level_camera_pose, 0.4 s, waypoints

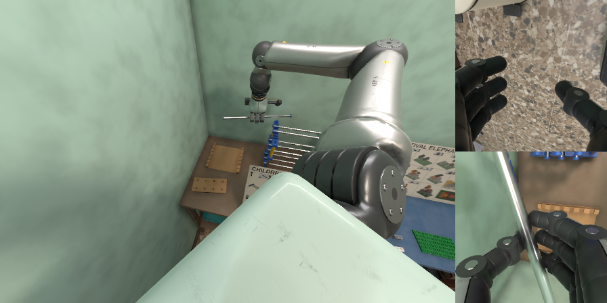R 145 489 601, 12 96 25, -11 26 -96, 4, tips 0 -10 145, 23 6 144, 0 12 147, -23 5 144. L -76 1091 -469, 2 91 -41, 25 39 88, 50, tips 0 34 145, 23 -33 147, 0 -33 147, -23 -33 147. Base. Head -41 52. Camera 1615, 0 78 62, 100 0 0
R536622400512596525489526404004t500500500i500500500m500500500r500500500 L481773133502591459525539588050t500500500i500500500m500500500r500500500 B500500500 E500500

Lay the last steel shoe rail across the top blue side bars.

Rt500501499i500496500 L481773133503591459525539589050 B500500376
